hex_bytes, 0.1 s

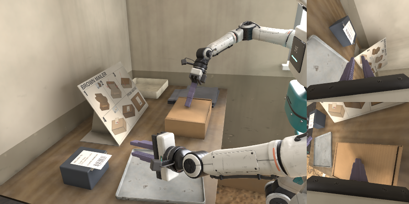R 145 443 991, -36 85 -40, 29 50 82, 0. L -80 433 627, -67 27 69, -7 -95 30, 26. Base. Camera 537, -2 39 92, 100 5 0

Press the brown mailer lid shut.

800800800800800800FFF90F7BC82977B914730CBF800800800
